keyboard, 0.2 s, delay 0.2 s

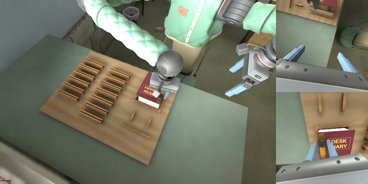R 118 603 362, 0 100 0, -96 0 28, 32. L 356 456 339, -22 97 10, 41 0 91, 110. Base. Camera 1530, 2 85 53, 100 -2 0

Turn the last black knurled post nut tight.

R> e21 x32
